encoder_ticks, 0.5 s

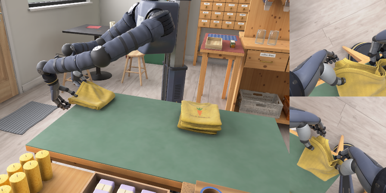R joints 46 17 -57 84 75 -91 95, 436 36 59, -64 66 -39, 34 -22 -92, 0, tips 15 44 122, 26 56 125, 4 58 124, -12 52 122, -28 54 109. L joints 66 14 -83 47 87 -89 12, 519 120 8, -80 15 -57, -51 33 80, 65, tips 15 -7 125, 21 -87 126, 4 -87 125, -13 -88 121, -28 -90 109. Torso joints 696. Base. Camera 471 1328 583, -26 -87 -43, -96 27 3
2567,2247,1401,3000,2906,1013,3126,0,15,44,122,26,56,125,4,58,124,-12,52,122,-28,54,109,2800,2211,1103,2582,3033,1033,2181,65,15,-7,125,21,-87,126,4,-87,125,-13,-88,121,-28,-90,109,696,0,0,2048

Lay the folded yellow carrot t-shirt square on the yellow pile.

2567,2247,1401,3000,2906,1013,3126,0,19,70,107,20,39,117,5,49,120,-12,52,122,-27,54,109,2803,2222,1080,2595,3055,1011,2198,64,15,-9,125,21,-87,126,4,-87,125,-13,-87,121,-28,-90,109,697,0,0,2048
